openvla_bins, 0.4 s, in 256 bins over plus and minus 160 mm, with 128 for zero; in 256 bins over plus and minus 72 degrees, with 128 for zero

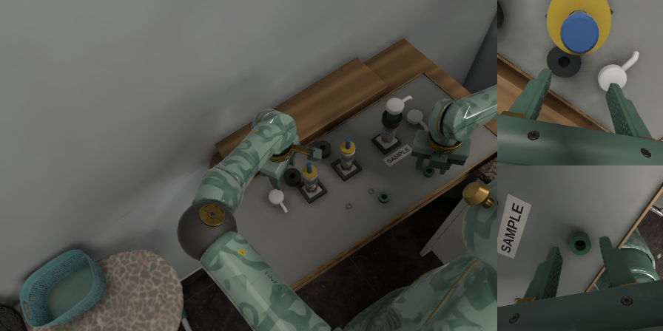R 449 3 959, 20 45 87, 92 21 -32, 44. L 90 21 985, 18 45 87, -50 81 -31, 64. Base. Camera 978, -19 -45 -87

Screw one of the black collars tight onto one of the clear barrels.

128 128 128 128 128 128 102 140 124 145 123 116 104 148 128 128 128
